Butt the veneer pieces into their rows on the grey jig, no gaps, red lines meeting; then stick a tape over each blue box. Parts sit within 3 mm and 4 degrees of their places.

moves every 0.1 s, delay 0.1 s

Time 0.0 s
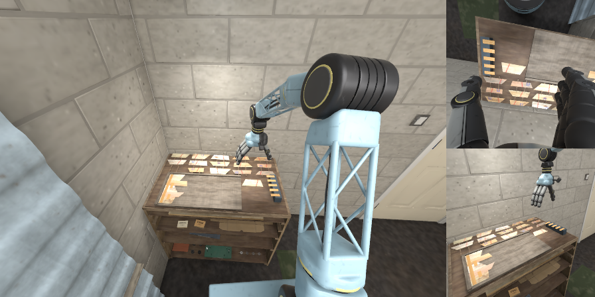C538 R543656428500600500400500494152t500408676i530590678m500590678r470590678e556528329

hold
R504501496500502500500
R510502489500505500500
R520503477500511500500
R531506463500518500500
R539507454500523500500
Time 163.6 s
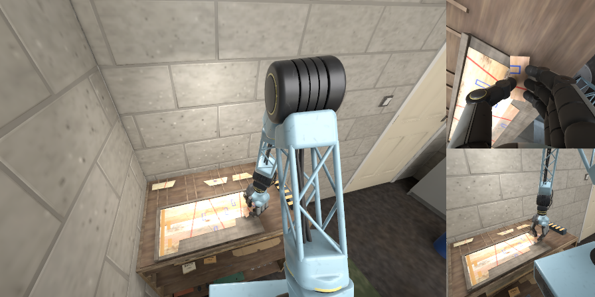C538 R539704378494599508557510419014t500480676i530517679m500517679r470517678e535528329

R491507476500521500500
R495504490499510500500
hold
R500500500
hold
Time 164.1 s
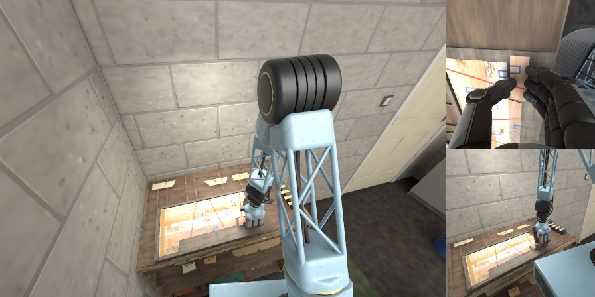C538 R534708366498599511524511404014t500480676i530517679m500517679r470517678e532528328

hold
R499501500
R493504502500500501500
R488506503
R490505502
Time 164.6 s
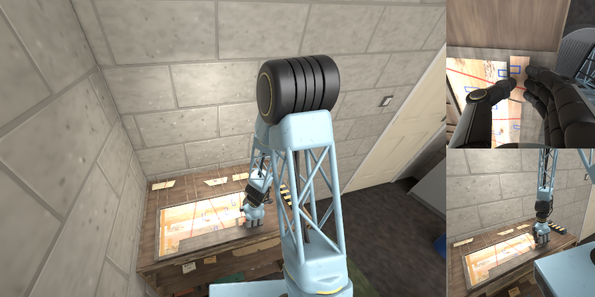C538 R533708367497599510525511404014t500480676i530517679m500517679r470517678e532528329

R494502500501499500500
R498501500
hold
hold
R500500500
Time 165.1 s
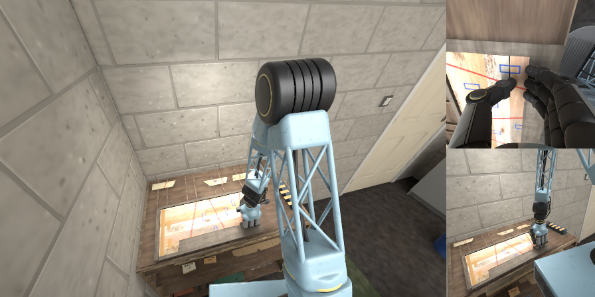C538 R530710367497599511525512404014t500479676i530517679m500517678r470517678e532529330

hold
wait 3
Rt500504498i500499499m500498499
Rt500501499i500501499m500501499r500501499
Rt500499500i500502500m500502500r500502500
Ri500503500m500503500r500503500
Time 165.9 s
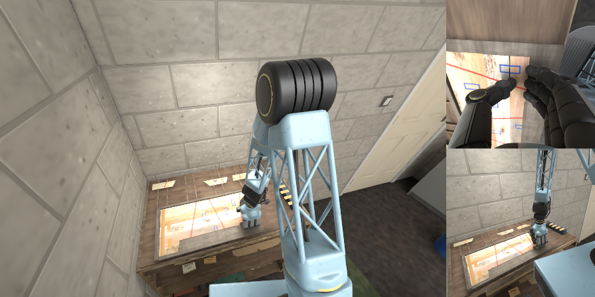C538 R530710367497599511525512404014t500480676i530518678m500518678r470518678e532529330

Rt500498500i500502500m500502500r500502500
hold
R500499500t500499500
hold
R499499502
R497499504
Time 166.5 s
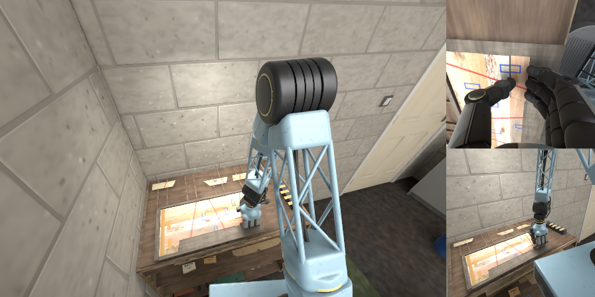C538 R530709367497599511525512404018t500478676i530520678m500520678r470520678e532529330

R497499504
R498500502
hold
hold
R501500498
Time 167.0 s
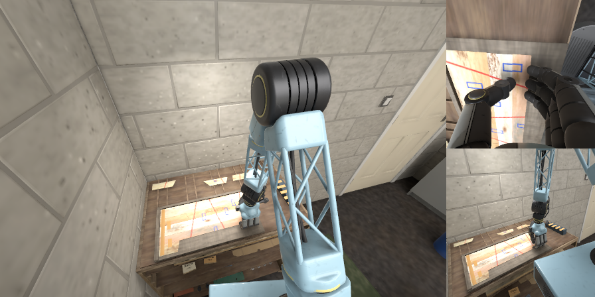C538 R529709368497599511525512404018t500478676i530520678m500520678r470520678e529529329

R501499496i500499500
R502493494
R502485493
R501486495
hold
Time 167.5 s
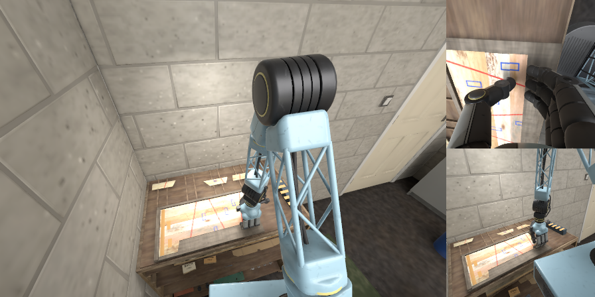C538 R530706366497599511525512404018t500478676i530520678m500520678r470520678e529527325

R500500500
hold
hold
hold
R501497507499493500500t500497500i500503500m500503500r500503500
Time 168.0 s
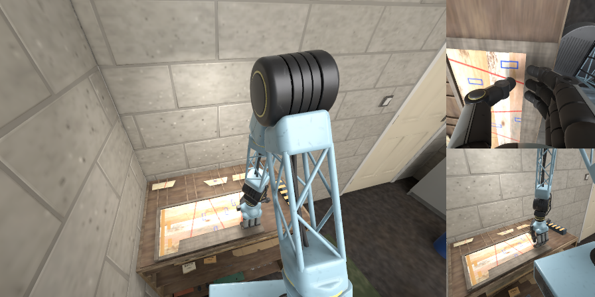C538 R530705366497599511525512404018t500478676i530520678m500520678r470520678e528526324

R501493515499484500500t500494500i500506500m500506500r500506500
R500491527499471500500t500493500i500507500m500507500r500506500
R501492538499460499500t500495500
R502496545499453499500m500502500
R502499547499451499500r500501500
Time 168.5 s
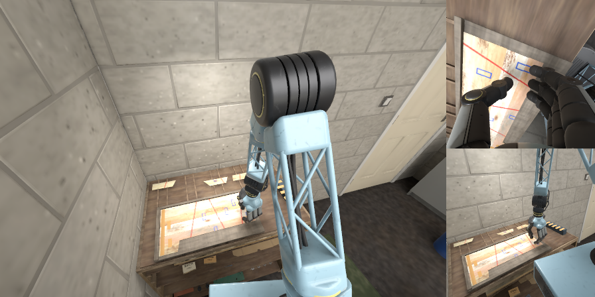C538 R530701376494600508560510421031t500472676i530526678m500526678r470526678e527527325

R502500547499450499500
R501500547500450499500
R501500547500450499500
R501500548501450498500
R501500547501450498500e518519525
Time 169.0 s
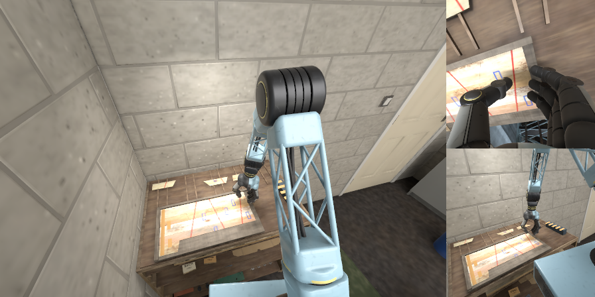C538 R531701401493600499600507500032t500471676i530527678m500527678r470526678e534535339

R500500546501450499500e520519524
R502500547502451500500
R501501547502451500500
R501502546502450499500
R501505546503450499500
